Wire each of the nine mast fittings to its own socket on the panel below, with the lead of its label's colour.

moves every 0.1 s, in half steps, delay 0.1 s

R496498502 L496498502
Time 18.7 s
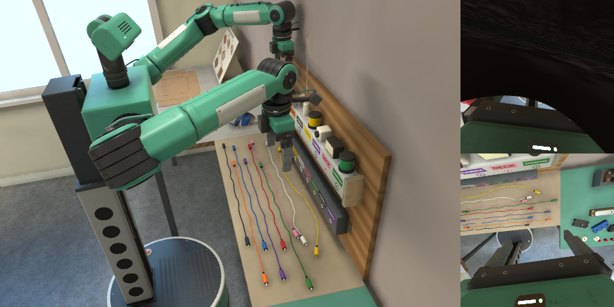C534 R521624437500600500522500402110e447577380 L540623567500600500523500403110e469580628

B497496498
B489487494
B480474490
B472464486
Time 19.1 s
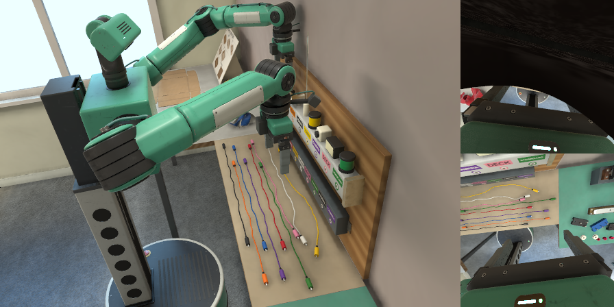C534 R517624431500600500520500402110e441577373 L538624560499600499521499402110e467580620

B468459484
B468460483
B472466486
B480475490
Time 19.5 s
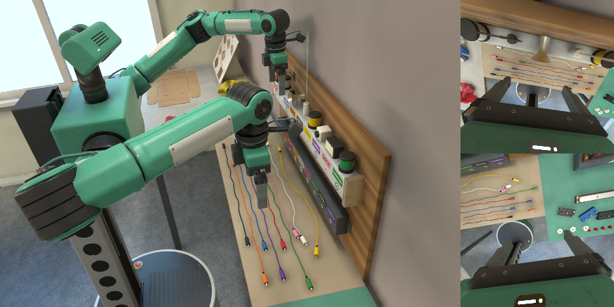C534 R502625402500600501516501401110e425577351 L529622530500600500516500401110e463580597

B490487495
hold
hold
hold
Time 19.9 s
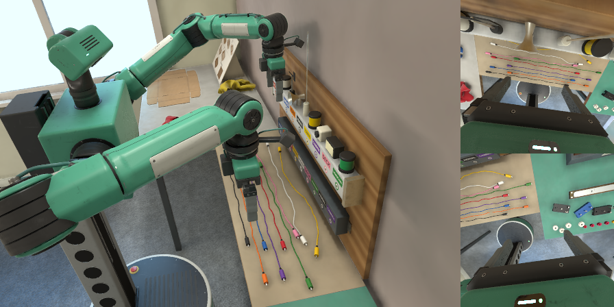C534 R500624400500600500515500401110e423576348 L528623528499600499516500401110e462580593

hold
hold
hold
hold
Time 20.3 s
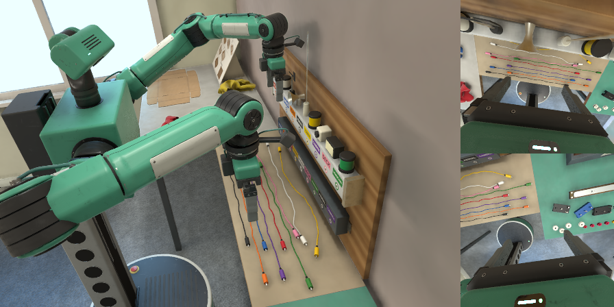C534 R499625398500600501515501401110e422577347 L527623526500600500515500401110e462580592

hold
hold
hold
R496498499
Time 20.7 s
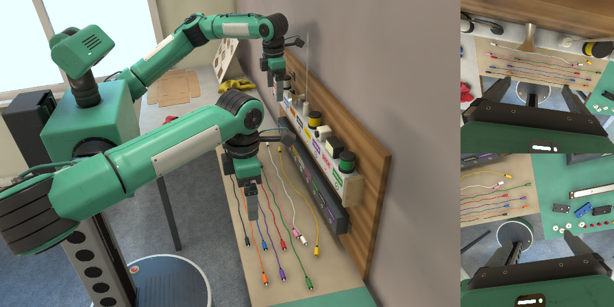C534 R500625399500600500515500401110e422577347 L528623527499600500516500401110e462580592

R495500497500502500500
R495502491500506500500
R494506485500510500500
R493510479502512500500e489512491
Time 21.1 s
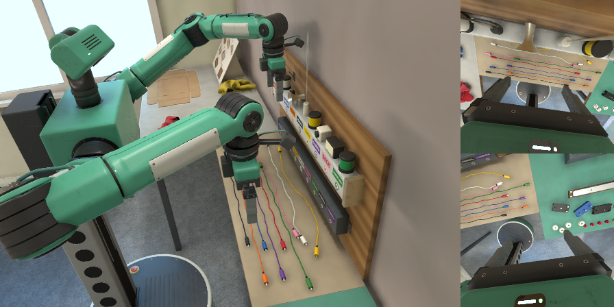C534 R499625397500600501511501401110e421578346 L528623527499600500515500401110e462580592

R490516473502514500500e484516488
R489518467502518500500e484522484
R487522465502522500500e483528482
R487530463502524500500e481532482
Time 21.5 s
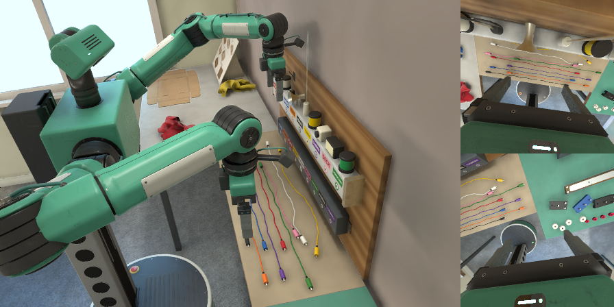C534 R498630389500600503497503400110e417584342 L528623527499600500515500401110e462580592

R487536463502524502500e483538482
R487540467504526501500e483544480
R486546472505526503500
R487552476505526503500
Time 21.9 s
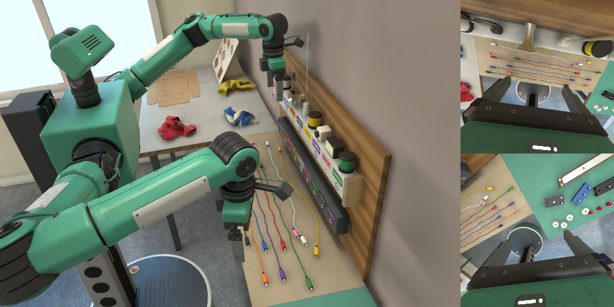C534 R496639382500600506478506403110e412594337 L528623527499600500515500401110e462580592

R490558483505526503500e496562482
R491562491505526505500e502568484
R494566501505524507500e510570486
R498566512505522507500e521574491
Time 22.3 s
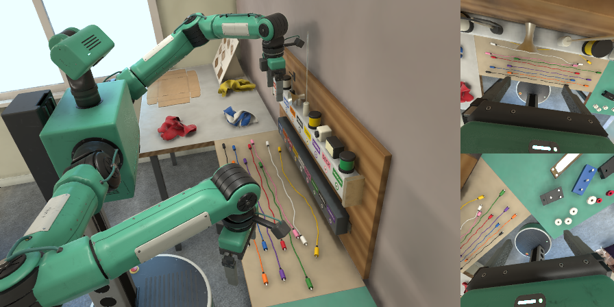C534 R494653379497599511459509409110e412607334 L528623527499600500515500401110e462580592

R501566524503520506500e527578494
R505566534503516506500e534576497
R508562543501514506500e543574504
R511558553499514506500e552568509 Le503502495
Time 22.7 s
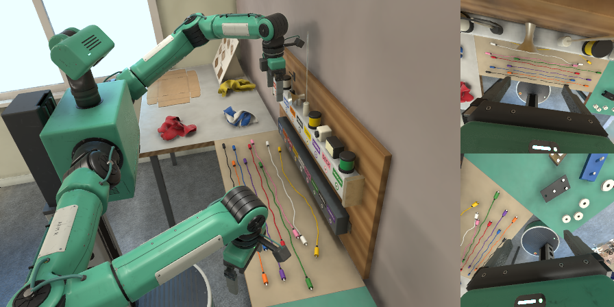C534 R496668386494599513447508415110e418622334 L528623527499600500515500401110e462580592

R514552561497512505500e558560514
R520548572494510503500e571554521
R520542574494506503500e572542525
R518532570492504499500e568532527
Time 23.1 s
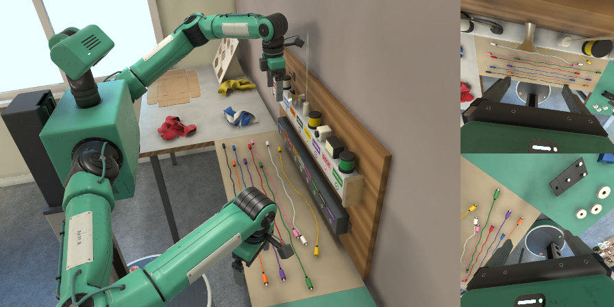C534 R500679400492599511441504419110e431633338 L528623527499600500515500401110e462580592

R516526571490504497500e571520531
R515520569487502496500e571510533
R517512564485502496500e571502535
R516508560485502494500e570494537
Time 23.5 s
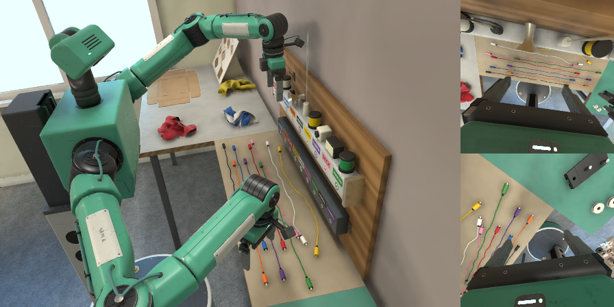C534 R504684414494600501439497421110e446635344 L528623527500600500515500401110e462580593

R515504554485502490500e566486539
R515498548484500488500e560482538
R514496543484500488500e555474537
R513494535484502488500e549474536
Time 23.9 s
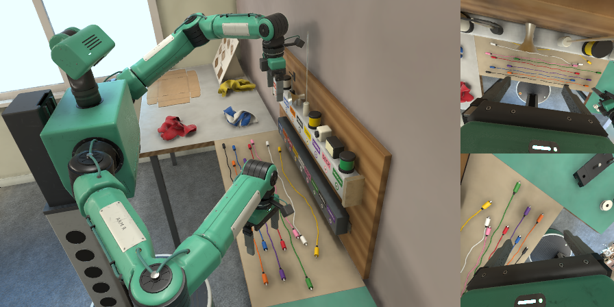C534 R508685425501599489438492422110e459631352 L528623527499600500515500401110e462580592

R512492531484502488500e545470534
R509490525484502488500e541466533
R509490519486500488500e534470528
R510488515488500489500e528472526 Le503502495
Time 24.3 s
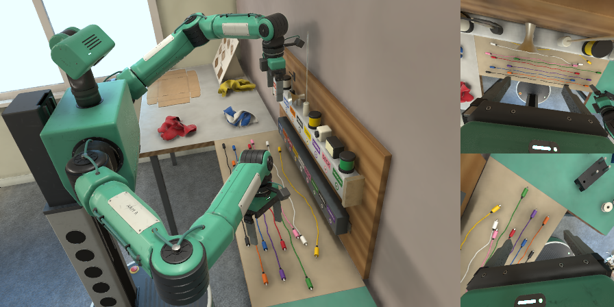C534 R511683430510597477436489424110e467624358 L528623527499600500515500401110e462580592

R508490513488502489500e526476525
R505490509491502491500e521480523
R505490507493500493500e514482514
R505492505495500495500e512486515
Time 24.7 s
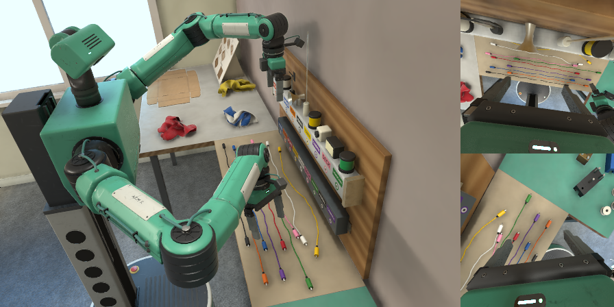C534 R513681432516594470435487425110e471619362 L528623527499600500515500401110e462579592

R501496504497500496500e507490509
R498496502
hold
hold
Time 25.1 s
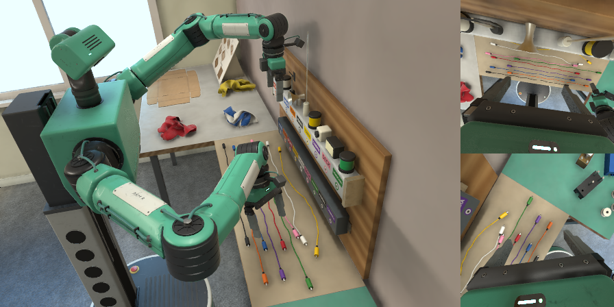C534 R514681432517594469435488425110e471618363 L528623527499600500515500401110e462580592

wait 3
R496496503
hold
hold
R496498503500500500460 L496500503500500500460
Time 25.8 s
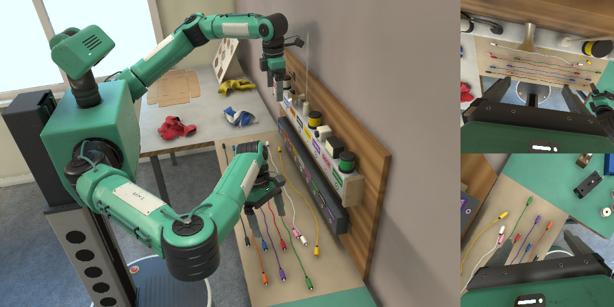C534 R513681433517594469435488425110e471618363 L528623527499600500515500401110e462580592

R496500503500500500460 L495506505500500500460
R499504504500500500460 L491514507500498500460
R499510508498500500460 L487530512504492497460
R500516512498502500460 L484544518505484495460
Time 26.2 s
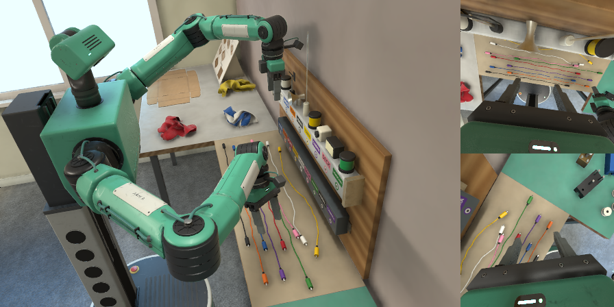C534 R513682433517594469435487425048e472618364 L526627528500600501518501402050e461581594

R502520516498506498476 L485556522509474493468
R504522516497510494500 L485564526511468492500e496506517
R506522515497514494500 L486568528513466490500e496504513
R506522515497516494500 L486566528513466490500e499508510
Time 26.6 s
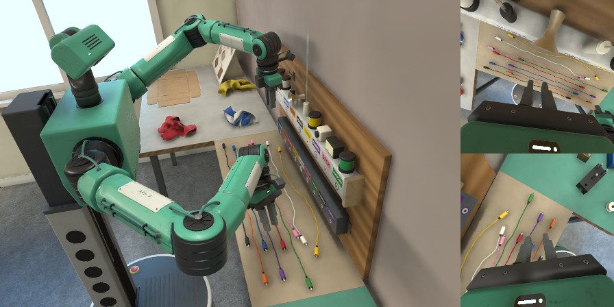C534 R515687436517593466429488431024e476620368 L524641533505599510539507408018e460582599

R508520515495516493500 L488566528513466492500e503512506
R508520517495516493500 L488566530513466492500e506512501
R508522517495518495500 L488566528513466490500e508516499
R508520515495518495500 L490566528513466490500e510516497
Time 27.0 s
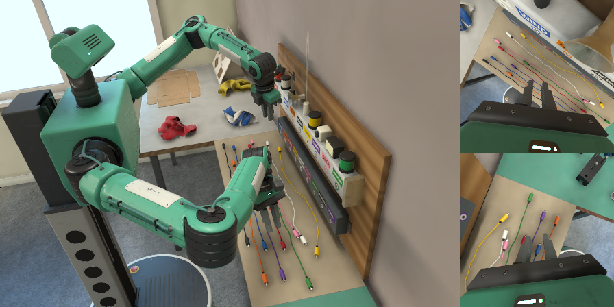C534 R517692440516591461420489441024e481623374 L521656539507598521562512423018e460584600

R510520515495516493500 L490568528511466490500e511518494
R510520515495516493500 L488566528513466490500e513520492
R508520517495518493500 L488566528513466492500e516522488
R508520515495518495500 L488566528513466492500e518524485
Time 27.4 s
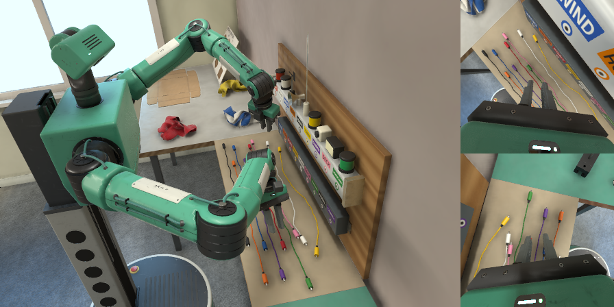C534 R520697443515588455413491452024e485626381 L519671545506594532581514443018e463588599

R508520515495516495500 L490566528513466490500e518528485
R510520515495516493500 L490566528513466490500e518530485
R510520515497518492500 L488566528511464490500e520532483
R508522515497518494500 L487566526513464490500
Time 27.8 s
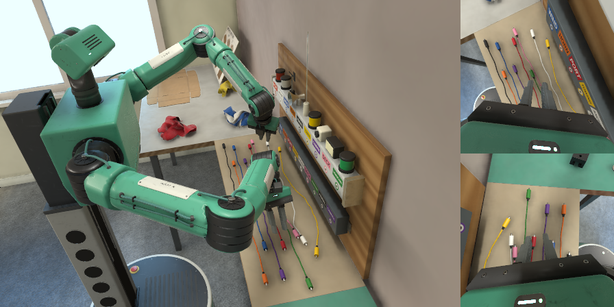C534 R522702446513586450407494465024e489629388 L517686551503591542594512467018e466594596

R508522513495516495500 L487566526513466492500
R508522511495516493500 L487566526513466492500e519554491
R506524511495518493500 L489568526513466490500e518568498
R505524509495518493500 L489566522513466490500e517568494
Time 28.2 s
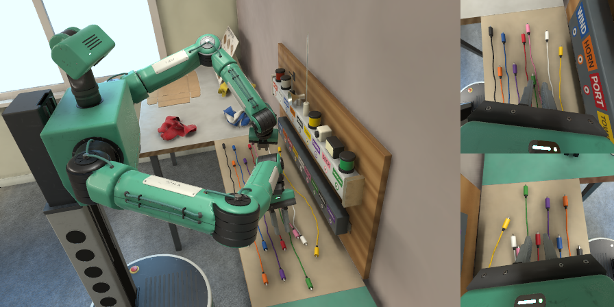C534 R524708448510583446403497477024e491633394 L515701556496586551599508494018e470605594

R503522506497514494500 L489558520511468492500e513564494
R500518502497512496500e507502521 L490548515511470492500e509562495
R500512500e509490519 L493532509507480493500e508548497
R500504500500502498500e506488513 L497518505503490495500
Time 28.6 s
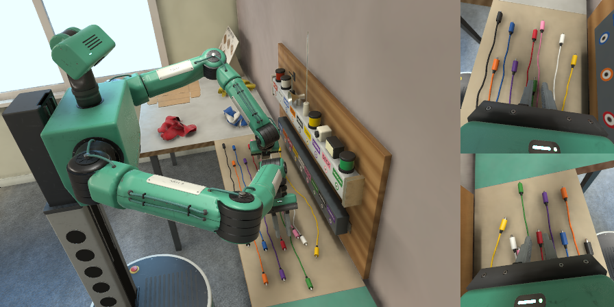C534 R525712449507582443401499486024e493633398 L514712560489582556599502516018e472616593

Re503496508
R498498500
hold
L498500500
hold
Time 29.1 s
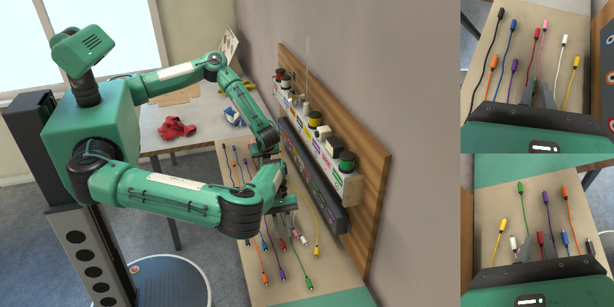C534 R525713449508582443401500486024e493633398 L514713560489582556598502517018e473617593

hold
L496496501
hold
hold
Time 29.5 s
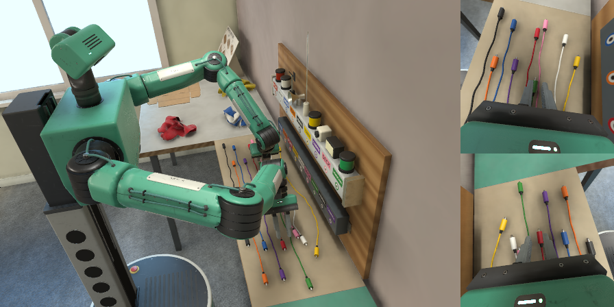C534 R525713449508582443401500486024e493633398 L513713560489582556599502517018e472617593

hold
R494510497 L494508497
R489520491500500498500 L491518493
R491520491 L493520495
R495516497 L498516500500500498500
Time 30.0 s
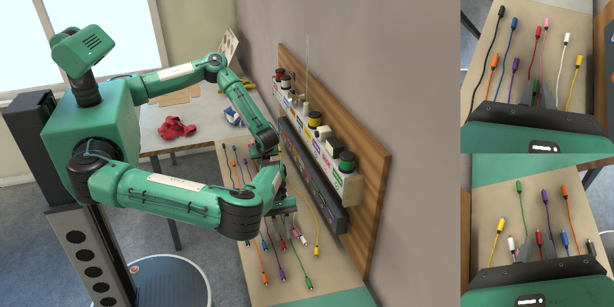C534 R524715448508582443401500486024e492634397 L512715559489582556599502517018e473619592

R498516498 L498516502
R498516498 L497516505
R500512500 L496514503
R500508500 L498510502
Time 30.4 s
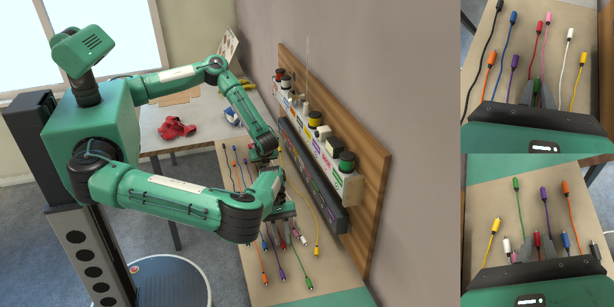C534 R524719447508582443401500486024e492636398 L512719559489582556599501517018e473622592

R498504500
hold
R498498500502500500476 L498498500500500500482
hold
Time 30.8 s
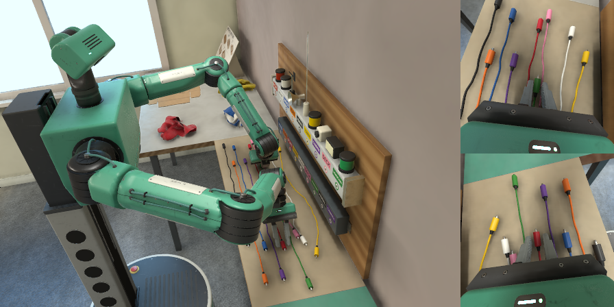C534 R524720447508582443401500486024e492637398 L512720560489582556599501517018e473622592

hold
hold
hold
hold
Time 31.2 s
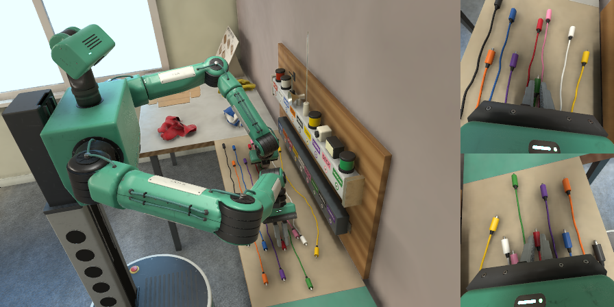C534 R524720447508582444401500486013e492637398 L512720560489582556599501517012e473622592

hold
hold
R498492500 L498490500
R496484499 L494480503
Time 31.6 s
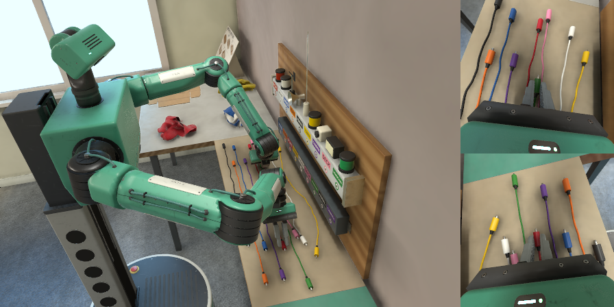C534 R524720447508582444401500486013e492636398 L512720560489582556599501517012e473622592

R491474491 L484474518
R483470480 L473472536
R473476467 L459478552e472492558
R466486458 L452488563e463506572
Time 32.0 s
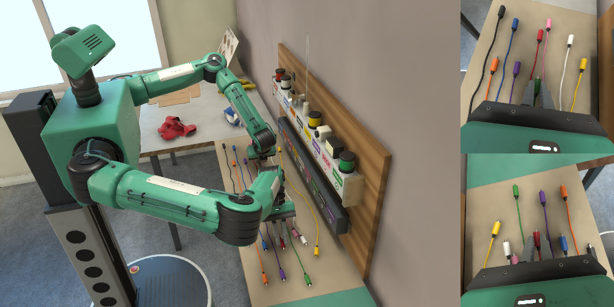C534 R522715444508583444401501486013e490633392 L509715565489582556599501517012e469618601

R466496454 L451498567e463504566
R468504456 L452504565e459510566
R473520463 L459514552e461530558
R483522476 L469520541e475528536
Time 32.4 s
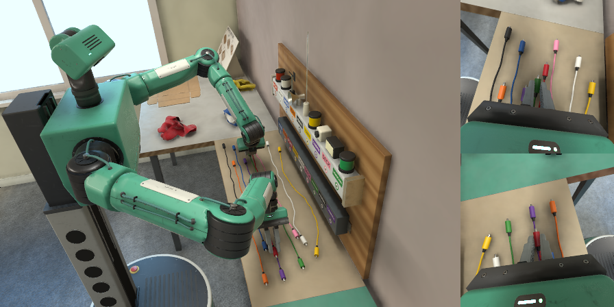C534 R515715435508582444401501486013e486633383 L498715579489582556599501517012e460621616

R488524489 L483524523
R497514496500500500510 L495516507500500500510
R498508500500500500506 L498510500500500500507
R498500500
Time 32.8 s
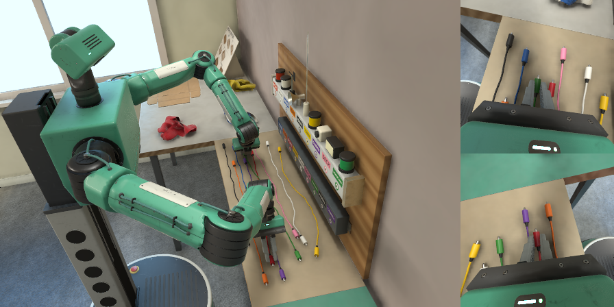C534 R513720432508582444401500486021e485635382 L496720583489582556599501517012e458624618

hold
hold
hold
hold
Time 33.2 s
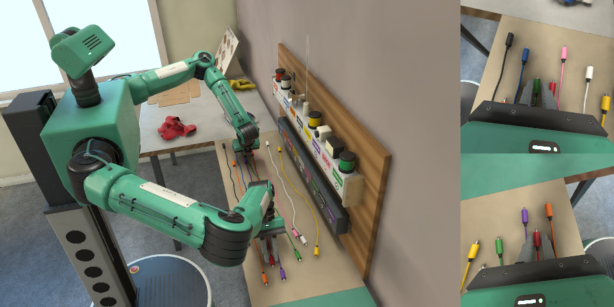C534 R513720432508582444401500486019e485635382 L496720583489582556599501517019e458624618

hold
R498492500 L498492500
R498486500 L498486500500502500500
R500476502 L502476500502508500500
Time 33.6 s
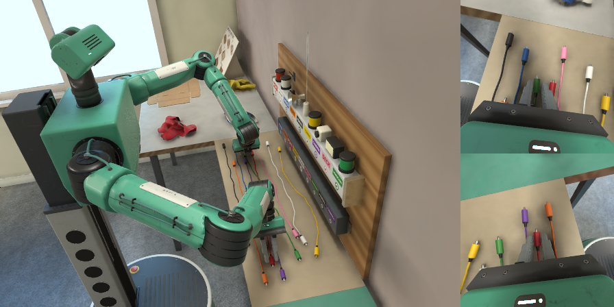C534 R513719432508582444401500486019e485634382 L496719583489582556599501517019e458623618

R505472503500500500519 L510466497502516498523
R521482505500498500500 L527466494502524498500
R538494509500494500500 L544474494504532499500
R546498510500490500500 L554484497506536499500
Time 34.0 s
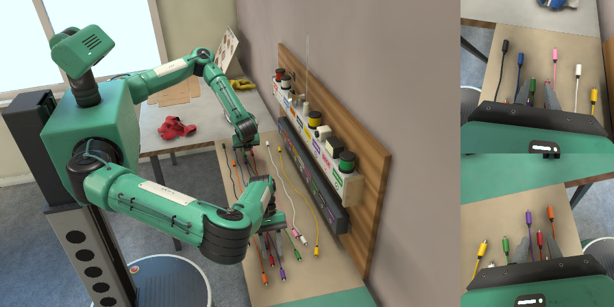C534 R516715433509583444401500485038e486632383 L500713582498581558600500503042e459619617

R547496508498488500500 L557488500504538497500e505508493
R547492508500488498500 L555492505504538497500e500510500
R547490508500488498500e511488519 L553496507504536497500
R547488506500488500500 L556498509506536497500
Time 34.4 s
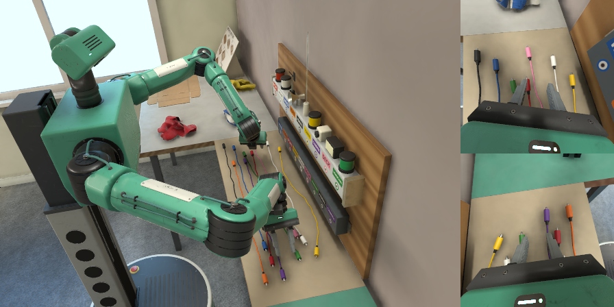C534 R527715435514582445403501477038e488631387 L513711582516579559597500475042e459619616

R547490508500488500500 L558500508504538497500
R545492508500488498500 L556504511504538497500
R545490508500488498500 L554504511504536497500
R546490510500490500500 L552506511504536497500e493522511
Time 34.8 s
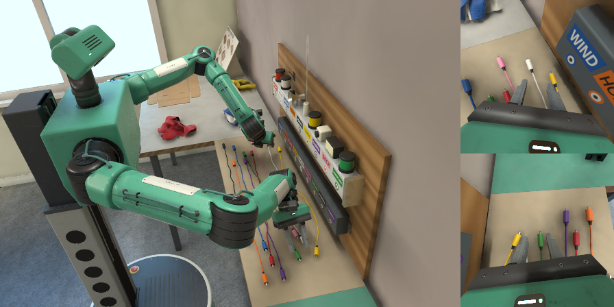C534 R538713437519582446405500468038e490629391 L525712584533577554586500449042e459619617

R544492510500490500500 L550504511504536497500e488526516
R538496509 L544502514504530497500
R531500506502496500500 L535500507504524499500
R521498505 L520496501502514498500
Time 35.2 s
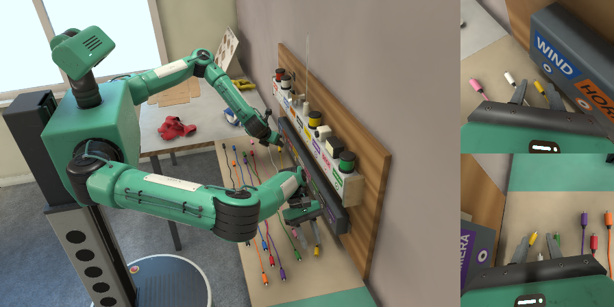C534 R547712439521582447407500463038e492630394 L536713586546575547571501430041e457622620

R508506501 L510498499500504498500
hold
hold
hold
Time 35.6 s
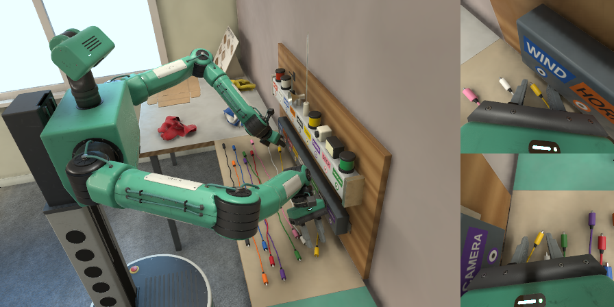C534 R549713439522583448407500462038e492630395 L537714586548575545567501426041e456622620

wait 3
R500500498
R501500496
hold
hold
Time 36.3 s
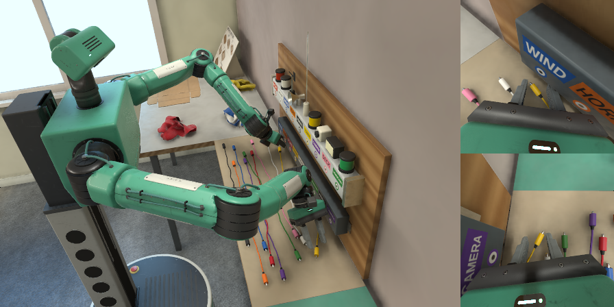C534 R550713439522582448407501462038e492630395 L537714586549575545567501426041e457622620

R498500500
L504498499
L504512499498494500500
L504526499498490500500
L502528500
L498520500
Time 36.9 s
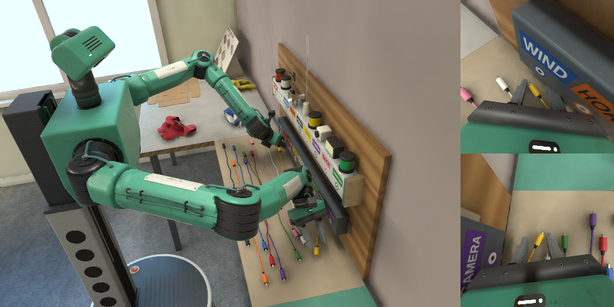C534 R550713439522583448407500462038e492630395 L538717586547575546570500428042e458625618

L498516502
L498512502
hold
L500502500
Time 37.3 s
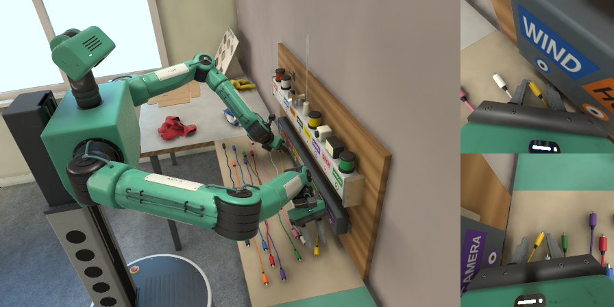C534 R550713439522583448407501462038e492630395 L538720586547575546570500429042e458627618

L500500500500498500486
hold
hold
hold
